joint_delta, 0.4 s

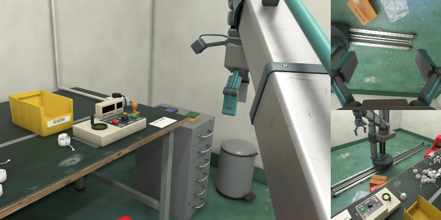R joints 67 115 185 172 0 -115 -67, 343 -678 297, 0 0 -100, 0 -100 0, 96. Torso joints 405. Base. Camera 236 -99 473, 40 -86 -31, -90 -43 5

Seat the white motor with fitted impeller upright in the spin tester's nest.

R501500500500501500500500 B484404577
